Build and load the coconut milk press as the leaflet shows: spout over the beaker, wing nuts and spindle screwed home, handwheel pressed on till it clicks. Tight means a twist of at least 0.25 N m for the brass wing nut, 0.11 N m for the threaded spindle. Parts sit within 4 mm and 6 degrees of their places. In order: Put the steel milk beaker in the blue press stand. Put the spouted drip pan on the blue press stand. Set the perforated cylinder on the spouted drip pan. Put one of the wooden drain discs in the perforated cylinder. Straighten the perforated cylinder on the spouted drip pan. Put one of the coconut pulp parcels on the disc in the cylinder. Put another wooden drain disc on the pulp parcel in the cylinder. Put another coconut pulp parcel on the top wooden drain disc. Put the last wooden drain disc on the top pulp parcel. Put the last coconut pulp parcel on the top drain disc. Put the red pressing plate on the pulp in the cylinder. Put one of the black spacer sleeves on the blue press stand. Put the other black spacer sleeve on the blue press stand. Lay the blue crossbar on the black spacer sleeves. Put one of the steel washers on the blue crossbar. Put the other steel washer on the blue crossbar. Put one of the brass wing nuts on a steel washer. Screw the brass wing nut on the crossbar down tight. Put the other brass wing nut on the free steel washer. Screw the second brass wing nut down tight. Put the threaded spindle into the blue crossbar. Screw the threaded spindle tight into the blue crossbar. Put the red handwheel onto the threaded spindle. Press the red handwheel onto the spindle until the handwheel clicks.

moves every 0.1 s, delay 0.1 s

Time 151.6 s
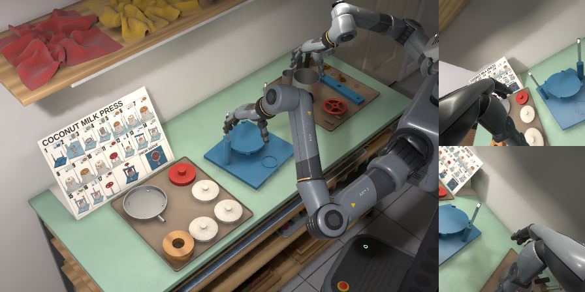C545 R578795651500600500416500555096t517487622i529606624m506607625r482607621e672776681 L520782552500600500584499445096t517513622i529394623m506393625r482393621e568786471

hold
B495500500
B484500500
B468500500
B455500500
B446500501
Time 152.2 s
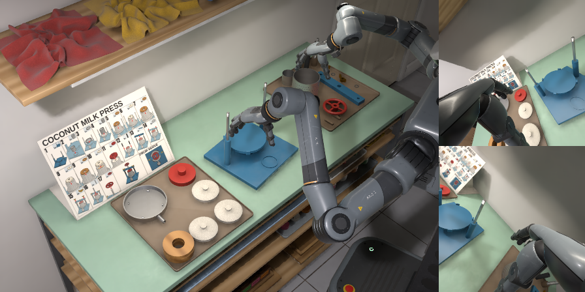C545 R585796647501600499416501555096t517487622i529606623m506607625r482607621e677776677 L527782548501600499584499445096t517513622i529394623m506393625r482393621e574786467

B444500501
B448500500
B457500500
B470500500
B485500500
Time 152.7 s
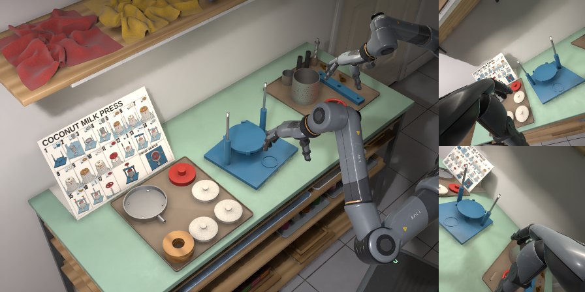C545 R609795630500600500416500554096t517487622i529606623m506607625r482607621e702776661 L552781531500600500584500445096t517513622i529394623m506393625r482393621e599786451

hold
hold
hold
hold
hold
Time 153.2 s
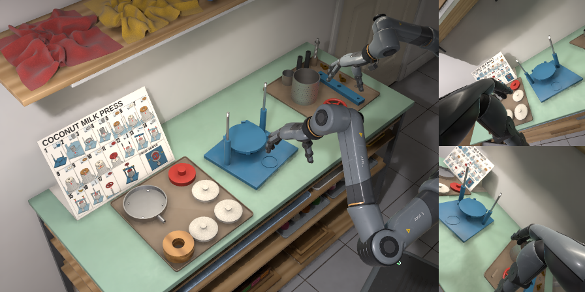C545 R609795630500600500416501554096t517487622i529606623m506607625r482607621e703776660 L551782531501600500584499445096t517513622i529394623m506393625r482393621e600786450

hold
R499501499498500501500
R498503496496500502500
R499503491492500503500
R498502487488500504500e507503501
